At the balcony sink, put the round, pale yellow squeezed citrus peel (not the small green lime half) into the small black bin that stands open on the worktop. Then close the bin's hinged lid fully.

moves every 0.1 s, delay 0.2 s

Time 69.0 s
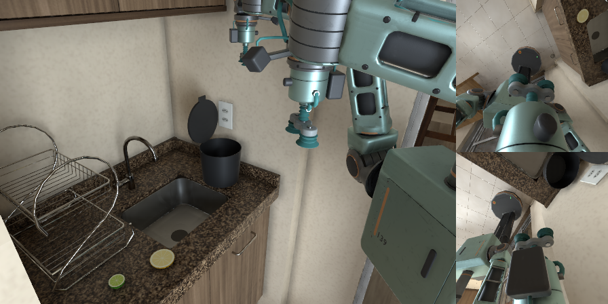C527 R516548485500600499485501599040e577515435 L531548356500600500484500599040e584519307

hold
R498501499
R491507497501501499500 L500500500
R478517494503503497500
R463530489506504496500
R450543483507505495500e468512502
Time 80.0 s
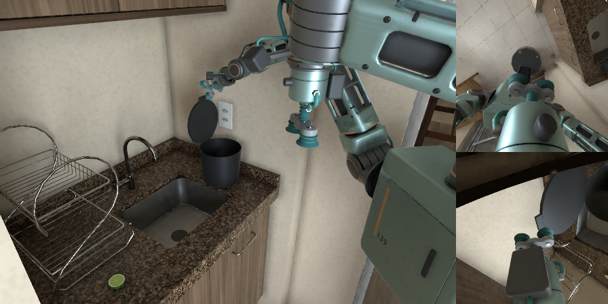C527 R481585540432555549544584467040e560526457 L531548356500600499484500599040e584519307

hold
R488495509
R476490519
R470495523
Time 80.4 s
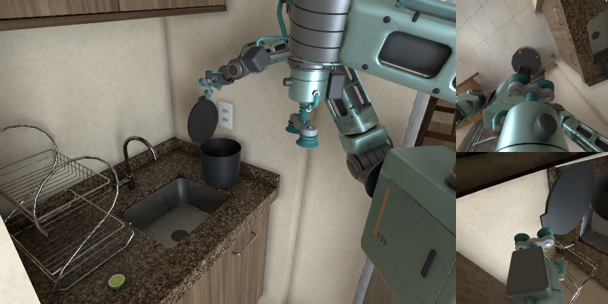C527 R480584541432553551543585469040e560526456 L532548356500600500484500599040e584519307

R470502522500499500500
R477513517
R488522509
R497526502
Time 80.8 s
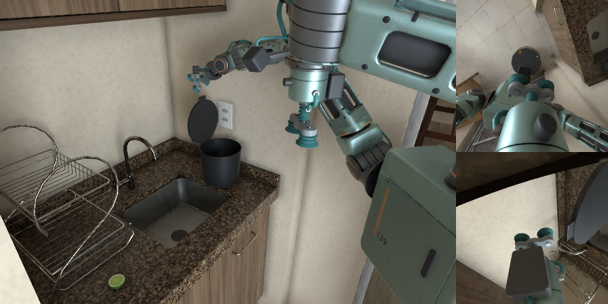C527 R467583550432553550543585469040e553533465 L531548356500600499484500599040e584519307

R504526496499500500500
R513519490498500497500e499496493
R521510484496500494500e505489487
R528508479493500491500e510485486
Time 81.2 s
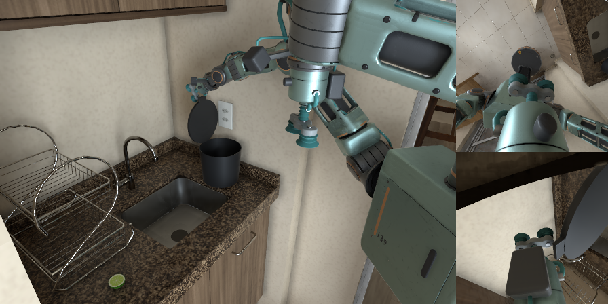C527 R467595551432554549544584468040e550538468 L531548356500600500484500599040e584519307

R533512476490500487500
R533518476489500485500
R531523478489500485500
R527526480489500485500
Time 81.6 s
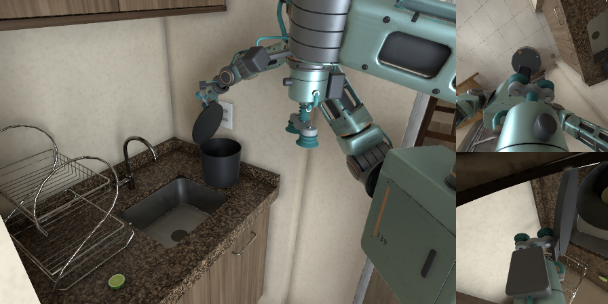C527 R479599542441569543556572459040e553532462 L532548356500600500484500599040e584519307

R524529482489500485500
R523530484489500485500
R523532484489500484500
R521534485489500485500
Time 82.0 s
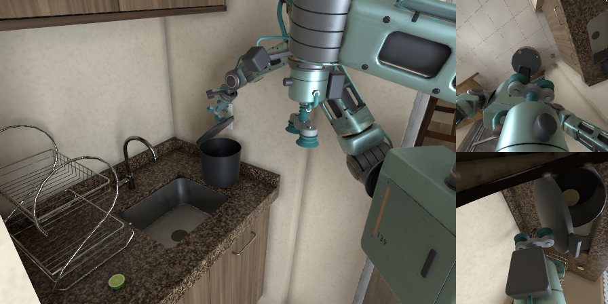C527 R491611533458586530569552450040e555530460 L531548356500600499484500599040e584519307

R518536486489500486500
R514535489491500487500
R509530493493500490500
R506525496494500492500
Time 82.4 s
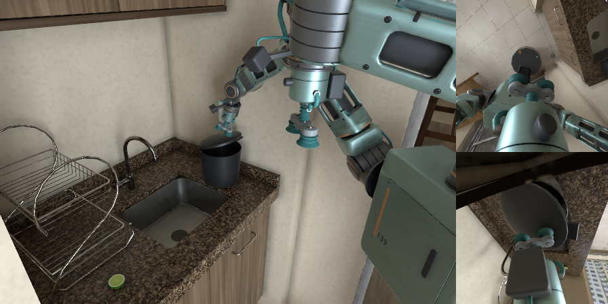C527 R500626527478596516578527443040e551534462 L532548356500600500484500599040e584519307

R505521497495500494500e489514507
R504518498497500495500e490512505
R502515498498500496500e493509505
R500508499e496505504
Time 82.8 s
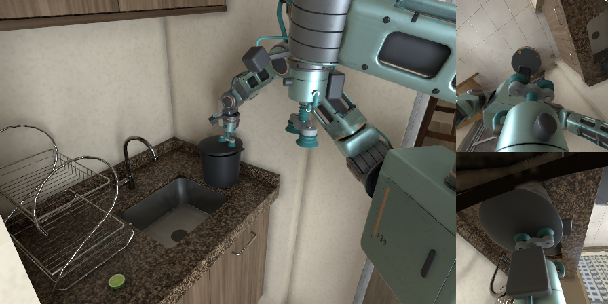C527 R503637525489599508580513442040e546540466 L531548356500600499484500599040e584519307

R500500499499500500500e499501501
R501485499
R503471498
R508462494
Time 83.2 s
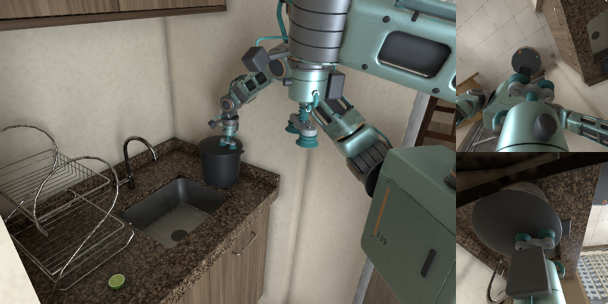C527 R503639525492599506580510441040e544542467 L531548356500600499484500599040e584519307

R514460490
R516463488
R515471489
R509484494
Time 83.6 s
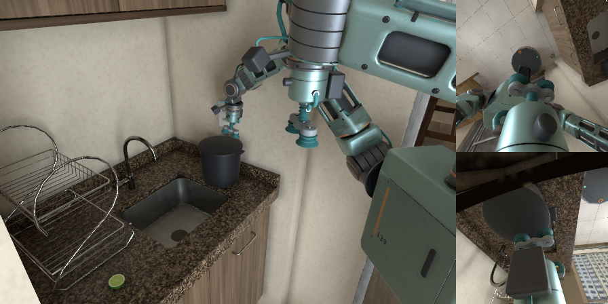C527 R507623522491599506580511442040e551534462 L531548356500600499484500599040e584519307

hold
hold
hold
hold
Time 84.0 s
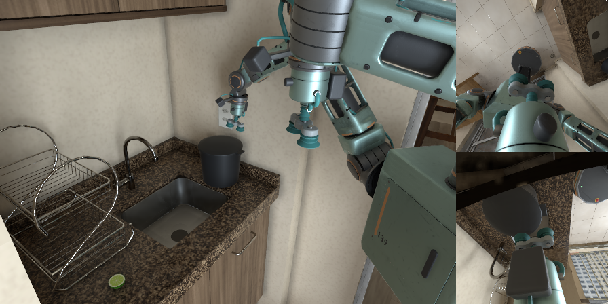C527 R510617519491599506580511441040e556529458 L532548356500600500484500599040e584519307

hold
hold
hold
hold
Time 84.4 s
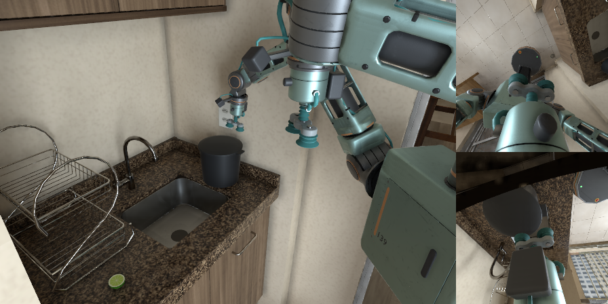C527 R510617519491599506580510441040e556529458 L531548356500600500484500599040e584519307

hold
hold
hold
hold
hold
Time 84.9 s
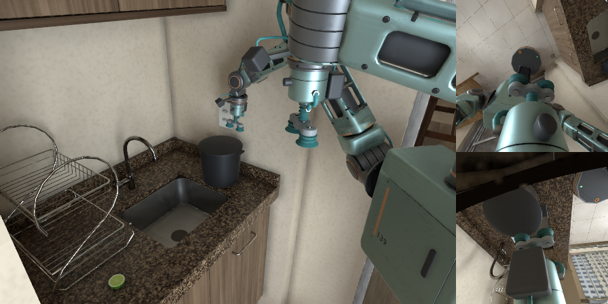C527 R510617520492599506580510441040e556529458 L531548356500600499484500599040e584519307

hold
hold
hold
hold
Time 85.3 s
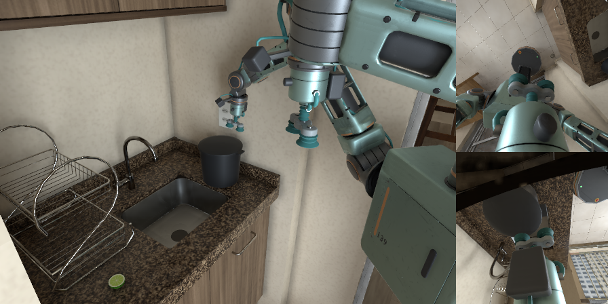C527 R510617520491599506580510441040e556529458 L531548356500600500484500599040e584519307

done
